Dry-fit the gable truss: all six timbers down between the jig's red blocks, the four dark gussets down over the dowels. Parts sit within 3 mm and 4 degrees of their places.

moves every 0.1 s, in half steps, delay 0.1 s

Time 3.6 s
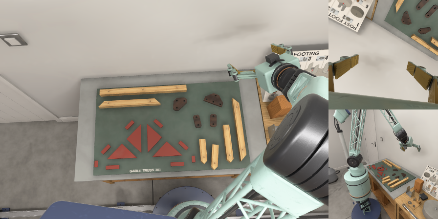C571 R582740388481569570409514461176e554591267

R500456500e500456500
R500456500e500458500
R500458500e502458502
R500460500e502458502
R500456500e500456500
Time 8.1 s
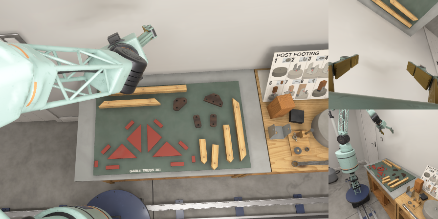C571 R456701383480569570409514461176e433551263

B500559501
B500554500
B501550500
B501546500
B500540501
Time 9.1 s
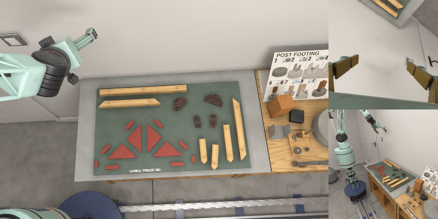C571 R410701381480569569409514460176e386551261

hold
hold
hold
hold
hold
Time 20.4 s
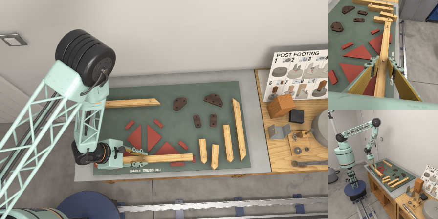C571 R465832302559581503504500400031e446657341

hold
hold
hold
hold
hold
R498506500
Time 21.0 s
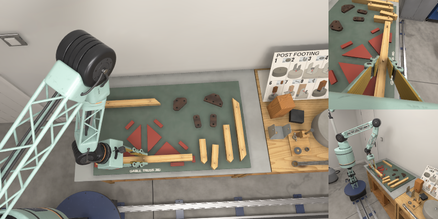C571 R465832301559581503504500400031e446658342

R496512500
R498516500
R498514500
R500516500
R500516500
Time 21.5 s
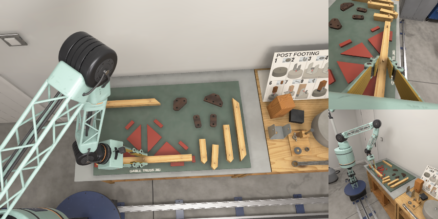C571 R464836301559581503504500400031e446662343

R500512500
hold
hold
hold
R500500500500500502517
hold
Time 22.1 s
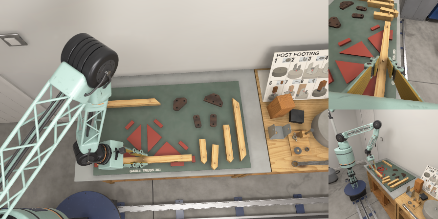C571 R464837301559580503504500400031e446665344

hold
hold
hold
hold
R494476498
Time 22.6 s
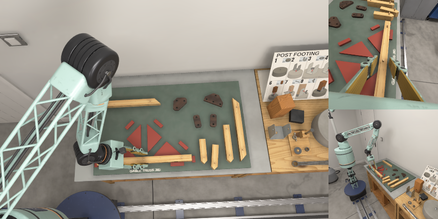C571 R464838301559581503504500400048e447664343

R488450499
R490434503500504500500
R504436506498510500500
R533452510498518500500
R557468514498526500500
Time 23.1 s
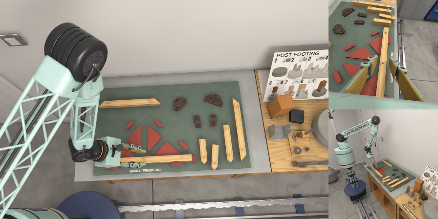C571 R464824302559581500500500400048e442650341

R580482520500534500500
R590486524498538500500
R594486523498538500500
R596488523500538500500
R596488523500538498500
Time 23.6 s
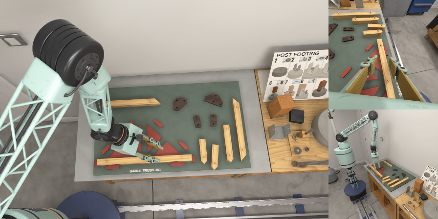C571 R485820307556581482470499405048e444635332

R594490523500538498500
R592494523500536498500
R592498523500536498500
R594500521502536498500
R594504523502536498500
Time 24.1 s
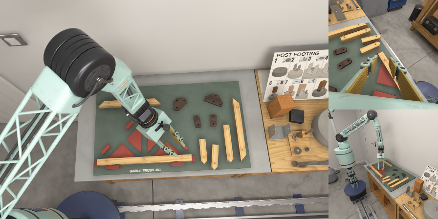C571 R509819313546581464440499420048e452634325

R594504521502536498500
R594506521500536498500
R594508521500536496500
R594510521502536496500
R596514521502536496500
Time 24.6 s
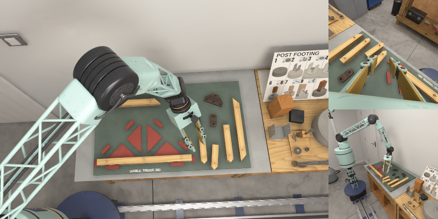C571 R533820319530581450416498446048e464647321

R596516521500536496500
R590516520500532494500
R584516518500530494500
R577514514500526494500
R569516513500522494500
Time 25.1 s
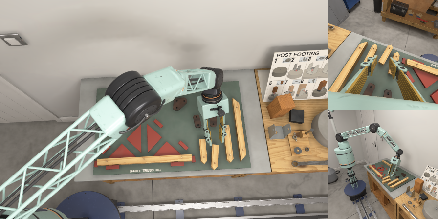C571 R556823324512581443403498476048e477673318

R561514512500520494500
R555512510500518494500
R551514508500518494500
R536510505500512494500
R518506503498504496500
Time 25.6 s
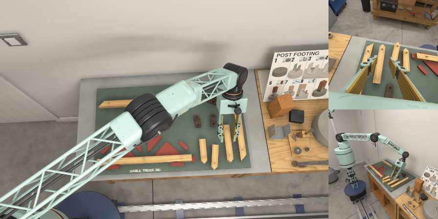C571 R571826328502582442400498495048e484702314

R506502500498500496500
hold
hold
hold
R500516494
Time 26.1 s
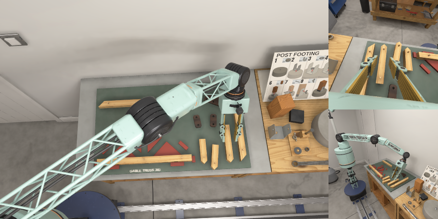C571 R572826328502581442400500496048e484708313

R501532490
R501544488
R501540490
R501532490
R501526492
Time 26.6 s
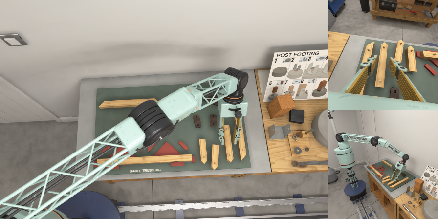C571 R572835326502581441400500496048e484714312

R502514496
hold
hold
R500500500500500500470
hold
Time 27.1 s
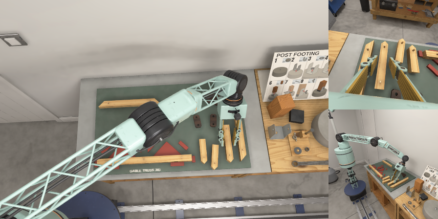C571 R572837325503581441400500495048e484716312

hold
hold
hold
hold
hold
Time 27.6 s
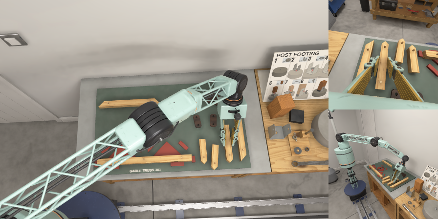C571 R572837325503581441400500496030e484716312

hold
R500474500
R500446500
R494424502500496500500
R486428501500490502500
R476446502500482502500
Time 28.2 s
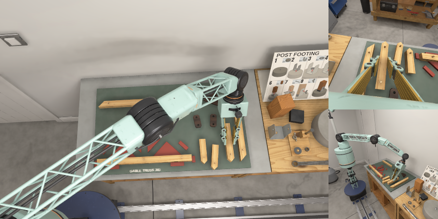C571 R572828325504581441400501494030e485705313

R468468500500474502500
R460486501500468500500
R456492503500464500500
R454492503500462502500
R454492503500462504500
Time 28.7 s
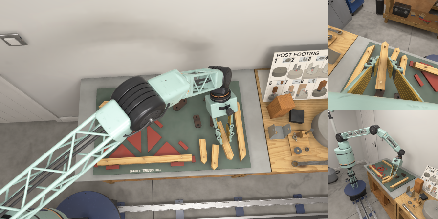C571 R564821325519580444405502469030e478675317

R452494503500464504500
R454494501500464504500
R454494501500464502500
R454494501500464502500
R454494501500464502500
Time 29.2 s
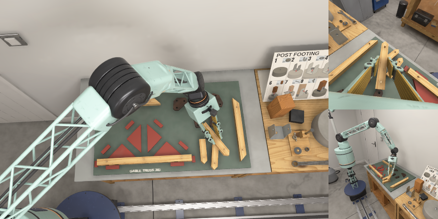C571 R552820326538580454422501438030e469655319

R454494501498464504500
R454494501498464504500
R454496501498464502500
R454496501500464502500
R454498501500464502500
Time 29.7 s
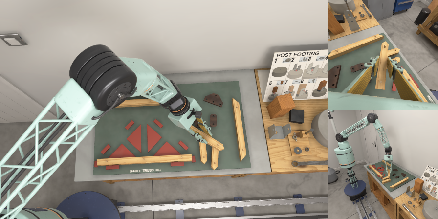C571 R540818326551580469447500415030e462642320

R454498501500464504500
R454498501498462504500
R454498501500462502500
R454498501500462502500
R454500501500462502500
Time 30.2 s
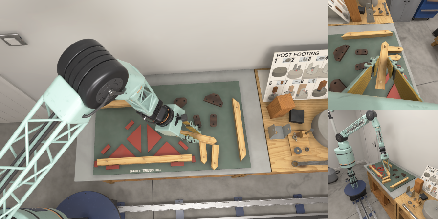C571 R528818327558580487479500402030e459635318

R454500501500462502500
R456500501500462502500
R456500501500462502500
R456500501502462502500
R456500501502460502500
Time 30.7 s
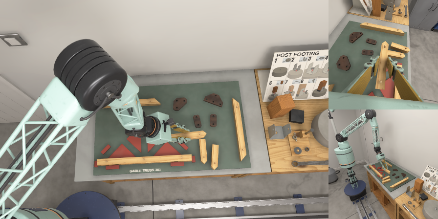C571 R516817327559581507513499401030e460631315

R456500503502460502500
R456502503502460502500
R456502501502460502500
R456502501502460502500
R456502503502460502500
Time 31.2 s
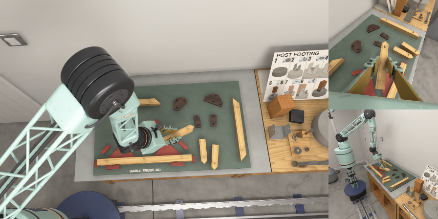C571 R503818328553581526546499411030e464631310

R458502503502460502500
R456502501502458502500
R458504501502458502500
R458504501502460504500
R458504501502460504500
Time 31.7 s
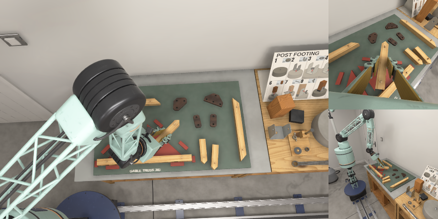C571 R491818329540581542574498433030e471633303

R458504501502460502500
R456504501502458502500
R456504501502458502500
R456504499502458504500
R458504501502460504500
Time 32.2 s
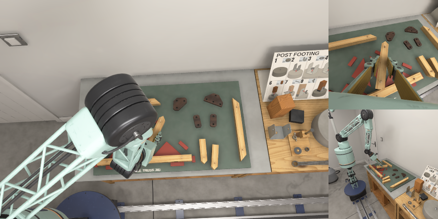C571 R479819329523581553593499462030e477634296

R458504501502460502500
R460502501502462502500
R464506499502464502500
R474518500500472502500
R482532501500480502500
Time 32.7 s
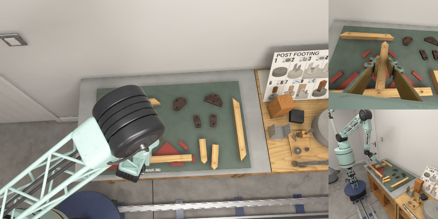C571 R467820329503581558600500495030e481635290

R492540503500490500500
R500538500502496500500
R502524500
hold
hold
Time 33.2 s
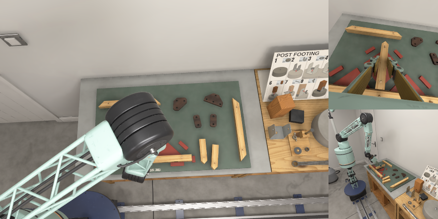C571 R464829330497581559600501504030e485644290

hold
hold
hold
hold
R504514496498500498500
R505528492
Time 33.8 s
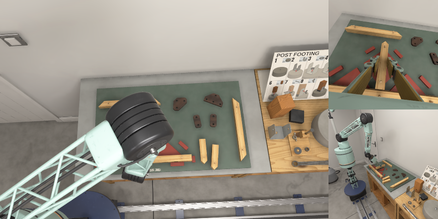C571 R464828329497581559600500504030e485644290

R505530490
R503520490
R501514492
R502514498
R502516500
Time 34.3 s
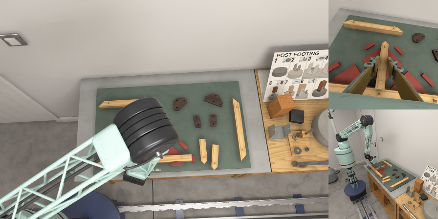C571 R465834327498581558600500504030e488650289

R500516500
R500510500
R500504500
hold
hold
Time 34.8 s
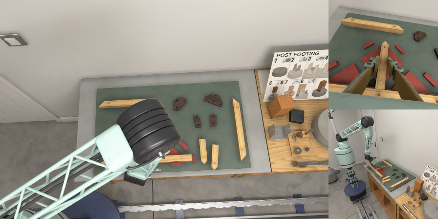C571 R465837327498581558600500504030e489653290

R500502500500500498517
hold
hold
hold
hold
hold
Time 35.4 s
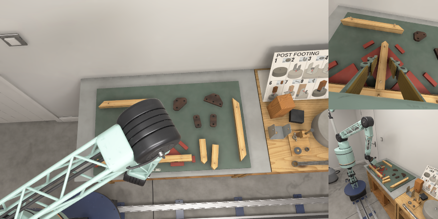C571 R465838327498581558600499504048e489653290

hold
hold
R501474492
R503448484
R516428477
R534432477500500502500
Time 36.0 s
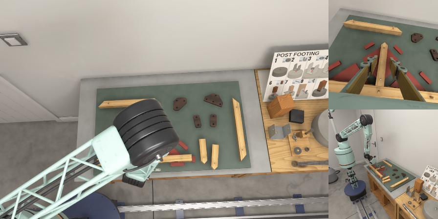C571 R466830325499581558600498504048e488648288

R565446477500502502500
R591464477502504502500
R607478480504504502500
R613482480504504502500
R611484480502506500500
